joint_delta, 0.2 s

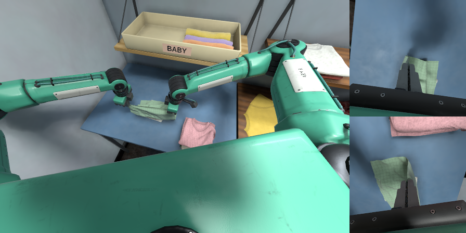R joints 85 32 -106 119 69 -69 23, 471 -61 138, 13 12 -98, -93 37 -7, 2. L joints 84 39 -103 108 70 -80 -39, 564 184 138, 14 13 -98, 93 -37 8, 2. Torso joints 673. Base. Camera 121 -12 686, 49 -9 -87, -18 -98 0

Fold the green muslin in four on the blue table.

R497512500464528522445501 L497469500449514500483501 B500500500
